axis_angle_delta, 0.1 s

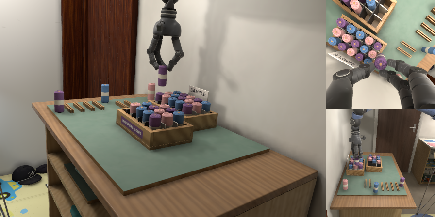R 795 121 203, -1 -1 -100, -74 67 0, 18, tips 0 -25 175, 15 25 177, -15 6 176. Base. Camera 479 -918 339, 29 92 -28, 96 -28 8

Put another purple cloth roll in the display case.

position: -1.7 -5.4 0.2; rotation: -0.41 0.87 -0.26 0.9; gripper: 0.2; thumb: 0.0 0.6 -0.2; index: 0.0 -0.6 -0.2; middle: 0.0 -0.4 -0.1
